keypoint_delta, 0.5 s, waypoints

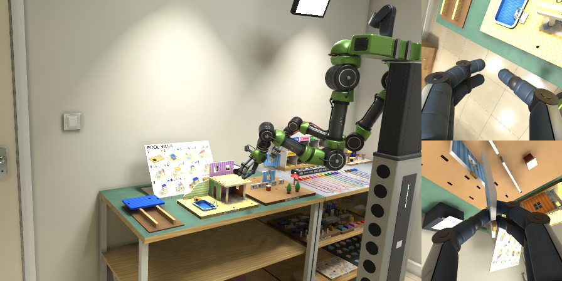R 405 479 2124, -48 86 -16, 8 -14 -99, 0, tips 0 -9 144, 12 8 146, -12 8 146. L 183 473 1621, -55 82 -17, 50 49 72, 18, tips 0 18 145, 12 -17 147, -12 -17 147. Base. Camera 680, 1 19 98, 100 -5 0

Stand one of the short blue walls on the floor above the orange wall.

R483471322498492573474490579t500522488i500481490m500482491 L517513497472480485463470529t500500500i500500500m500500500
